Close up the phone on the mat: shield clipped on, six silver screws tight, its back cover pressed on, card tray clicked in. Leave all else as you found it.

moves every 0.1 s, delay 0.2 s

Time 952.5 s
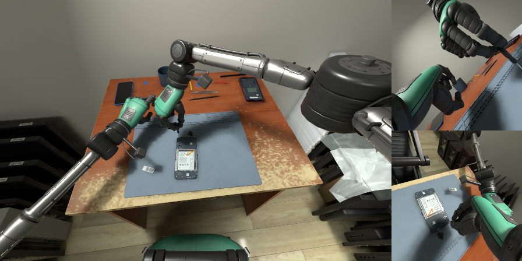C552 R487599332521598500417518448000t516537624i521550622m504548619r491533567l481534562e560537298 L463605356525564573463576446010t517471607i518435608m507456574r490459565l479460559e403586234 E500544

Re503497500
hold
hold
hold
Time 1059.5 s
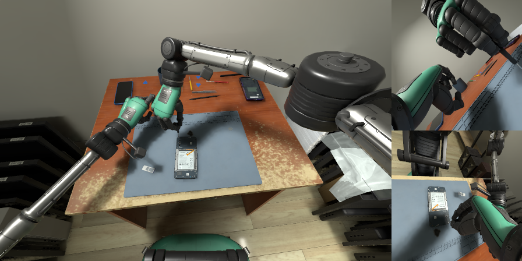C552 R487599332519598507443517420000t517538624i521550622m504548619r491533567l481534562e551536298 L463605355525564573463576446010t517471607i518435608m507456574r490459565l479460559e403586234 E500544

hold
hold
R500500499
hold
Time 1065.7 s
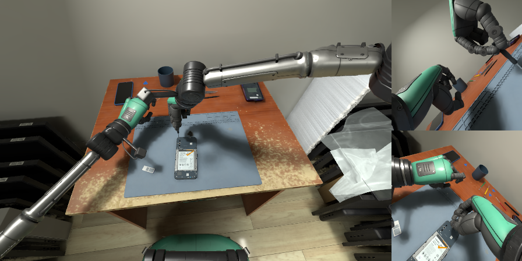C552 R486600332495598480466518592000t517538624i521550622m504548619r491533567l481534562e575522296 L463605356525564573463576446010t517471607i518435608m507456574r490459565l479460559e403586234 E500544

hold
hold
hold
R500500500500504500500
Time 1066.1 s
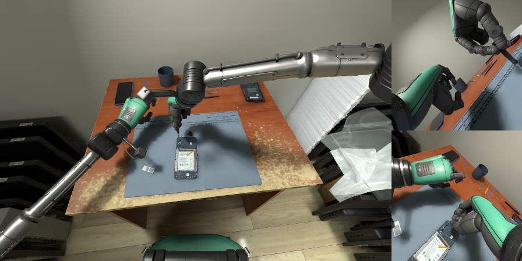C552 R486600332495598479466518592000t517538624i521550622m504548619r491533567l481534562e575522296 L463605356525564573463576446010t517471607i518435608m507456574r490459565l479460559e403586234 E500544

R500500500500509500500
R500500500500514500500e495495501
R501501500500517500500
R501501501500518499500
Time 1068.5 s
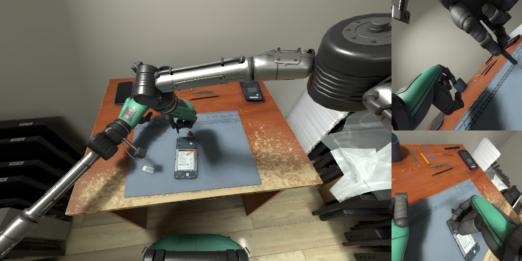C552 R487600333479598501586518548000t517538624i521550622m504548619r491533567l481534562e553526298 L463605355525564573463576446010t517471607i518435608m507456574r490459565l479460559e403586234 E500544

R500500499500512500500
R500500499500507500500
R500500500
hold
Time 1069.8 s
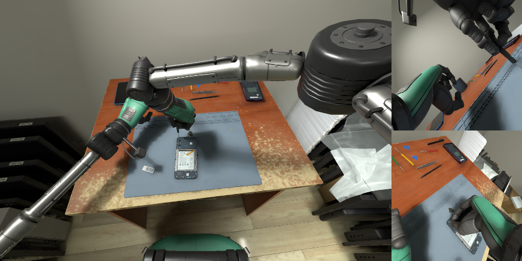C552 R487599333478598503590519538000t517538624i521550622m504548619r491533567l481534562e553527298 L463605355525564573463576446010t517471607i518435608m507456574r490459565l479460559e403586234 E500544

R499499501500447501500
R499500501500442501500e536491497
R499499500501441501500
R498499500501441501500
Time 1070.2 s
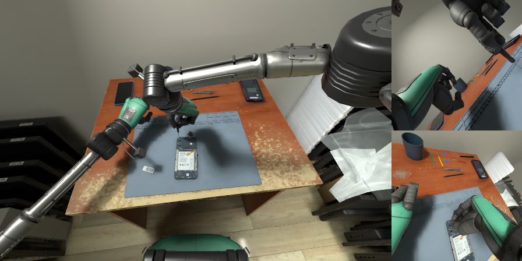C552 R487599333480597489550519584000t517538624i521550622m504548619r491533567l481534562e565523298 L463605356525564573463576446010t517471607i518435608m507456574r490459565l479460559e403586234 E500544

R498500499501441501500e526501495
R498500499500443501500
R498499499500446501500e512499497
R498499499500449501500
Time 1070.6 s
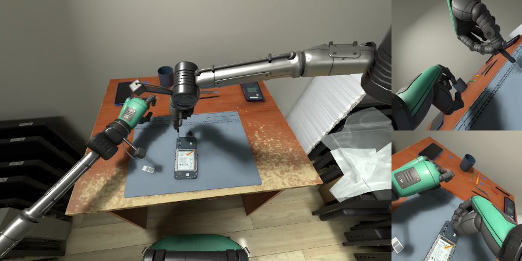C552 R486599332496597478464519591000t517538624i521550622m504548619r491533567l481534562e575522296 L463605355525564573463576446010t517471607i518435608m507456574r490459565l479460559e403586234 E500544

R498499499501450501500
R499500499500450501500
R499500499500448501500
R499500498500446501500e480521504
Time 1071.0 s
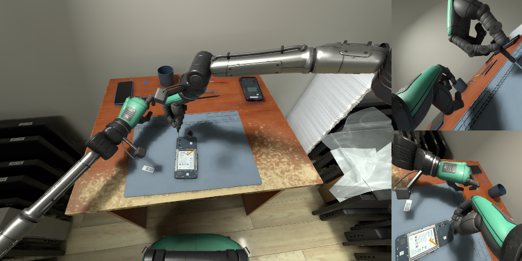C552 R486599332509598480418519554000t517538624i521550622m504548619r491533567l481534562e576527296 L463605355525564573463576446010t517471607i518435608m507456574r490459565l479460559e403586234 E500544

R500500497501443501500
R500499497501441501500
R501500497500440501500e456508503
R501500498500440500500
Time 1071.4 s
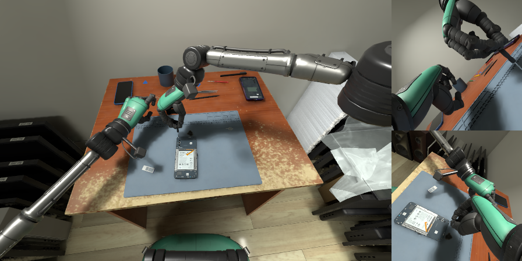C553 R487598331520598493405518473000t517538624i521550622m504548619r491533567l481534562e566535297 L463604355525564573463576446010t517471607i518435608m507456574r490459565l479460559e403586233 E500544

R501500499501440500500
R501500498501443500500
R502500499501451500500e465496496
R503500500501462500500
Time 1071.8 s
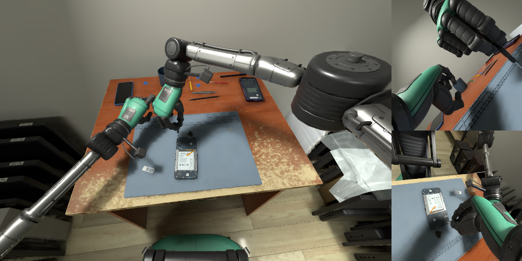C552 R487599332519598508447517417000t517538624i521550622m504548619r491533567l481534562e547536297 L463605356525564573463576446010t517471607i518435608m507456574r490459565l479460559e403586234 E500544

hold
R501501501500496499500
R500501501500505499500
R499501500500506499500
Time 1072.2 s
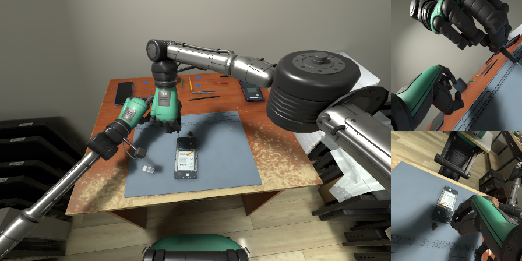C552 R488599332513598516486517402000t517538624i521550622m504548619r491533567l481534562e542535296 L463605356525564573463576446010t517471607i518435608m507456574r490459565l479460559e403586234 E500544

R500500500501504500500
hold
hold
hold
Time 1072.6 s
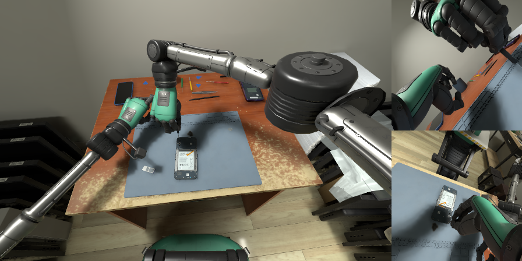C552 R487599332515598515480518404000t517538624i521550622m504548619r491533567l481534562e542536297 L463605356525564573463576446010t517471607i518435608m507456574r490459565l479460559e403586234 E500544

R500500500500502500500
R500500501500504500500
hold
hold
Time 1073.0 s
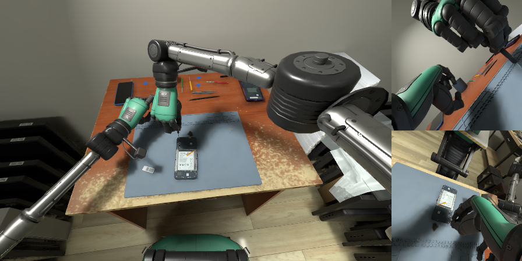C552 R487599332516598515477518404000t517538624i521550622m504548619r491533567l481534562e543536297 L463605356525564573463576446010t517471607i518435608m507456574r490459565l479460559e403586234 E500544

hold
R500500499500502500500
R500500499500504500500
hold
R500499500
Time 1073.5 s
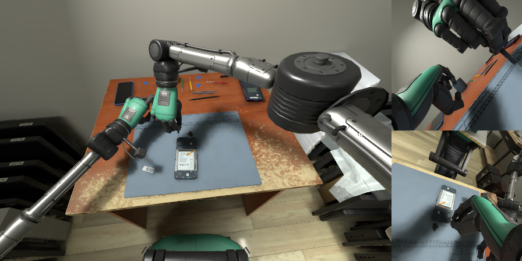C552 R487600332516598514475518405000t517538624i521550622m504548619r491533567l481534562e543536297 L463605356525564573463576446010t517471607i518435608m507456574r490459565l479460559e403586234 E500544

hold
hold
hold
R500500500500502500500
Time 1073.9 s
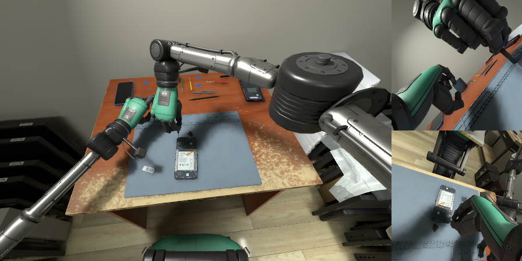C552 R487599332516598514474518405000t517538624i521550622m504548619r491533567l481534562e543536297 L463605356525564573463576446010t517471607i518435608m507456574r490459565l479460559e403586234 E500544

R500500500500504500500
R500500500
hold
hold
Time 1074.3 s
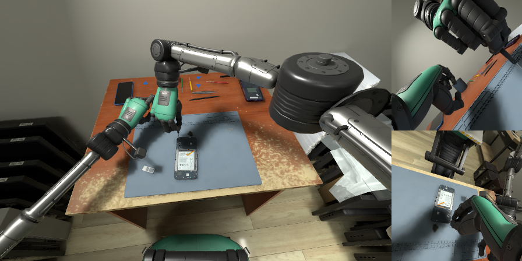C552 R487600332516598513470518406000t517538624i521550622m504548619r491533567l481534562e544536297 L463605356525564573463576446010t517471607i518435608m507456574r490459565l479460559e403586234 E500544

R500500500500502500500
R500500500500504500500
hold
hold
hold
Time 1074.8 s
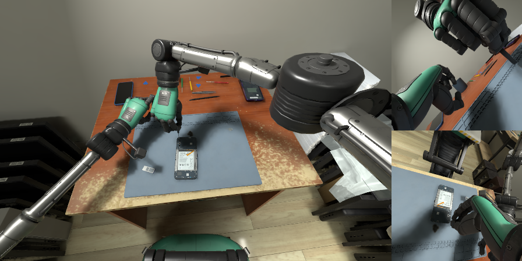C552 R487600332517598513467518407000t517538624i521550622m504548619r491533567l481534562e545536297 L463605356525564573463576446010t517471607i518435608m507456574r490459565l479460559e403586234 E500544

R500499499500502500500
R500499500500504500500
hold
R500500500
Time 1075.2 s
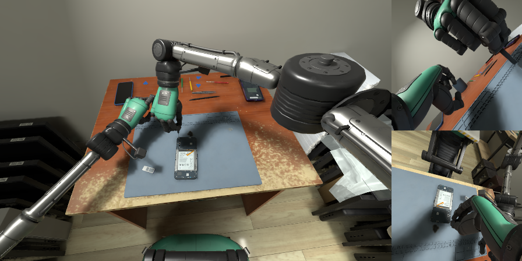C552 R487599332517598512465518408000t517538624i521550622m504548619r491533567l481534562e545536297 L463605356525564573463576446010t517471607i518435608m507456574r490459565l479460559e403586234 E500544

hold
hold
R500500500500502500500
R500500500500504500500
hold
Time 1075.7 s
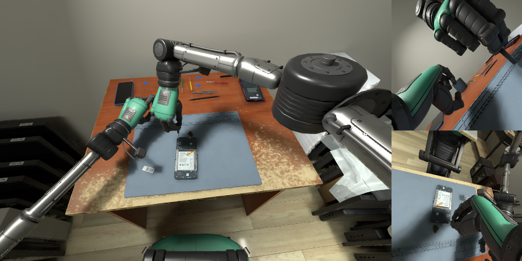C552 R487600332517598512464518409000t517538624i521550622m504548619r491533567l481534562e545536297 L463605356525564573463576446010t517471607i518435608m507456574r490459565l479460559e403586234 E500544

hold
R500499500500502500500
R500499500500503500500
R500499500500503500500
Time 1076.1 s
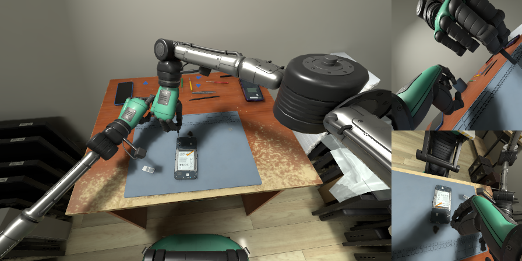C552 R487600332518598512460518410000t517538624i521550622m504548619r491533567l481534562e546537297 L463605356525564573463576446010t517471607i518435608m507456574r490459565l479460559e403586234 E500544

hold
R500500499
hold
hold
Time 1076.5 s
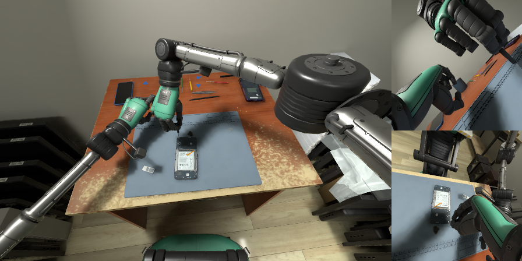C552 R487599332518598511457518411000t517538624i521550622m504548619r491533567l481534562e547537297 L463605356525564573463576446010t517471607i518435608m507456574r490459565l479460559e403586234 E500544

R500499500500502500500
R500499500500503500500
R500500500500503500500
hold
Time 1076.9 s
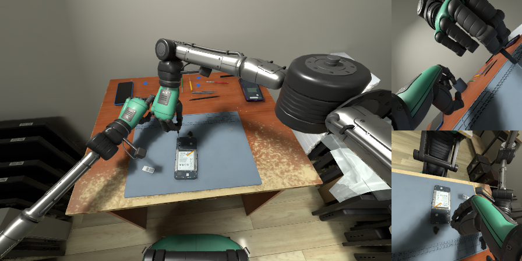C552 R487599332518598511456518412000t517538624i521550622m504548619r491533567l481534562e547537297 L463605356525564573463576446010t517471607i518435608m507456574r490459565l479460559e403586234 E500544

hold
hold
hold
hold
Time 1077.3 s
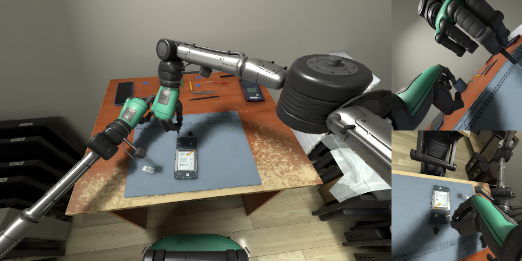C552 R487600332519598510454518413000t517538624i521550622m504548619r491533567l481534562e547537297 L463605356525564573463576446010t517471607i518435608m507456574r490459565l479460559e403586234 E500544

R500500500
hold
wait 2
R500501499
hold
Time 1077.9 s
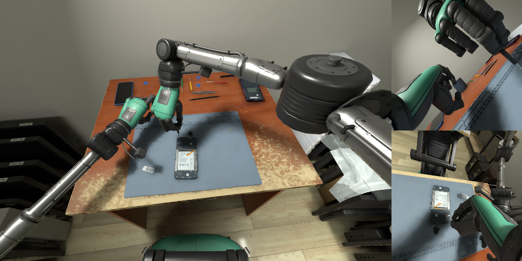C552 R487600332519598510454518413000t517538624i521550622m504548619r491533567l481534562e547537297 L463605356525564573463576446010t517471607i518435608m507456574r490459565l479460559e403586234 E500544

Re501497501
R500501500500504500500
R500501501500508500500
R500501501500512500500
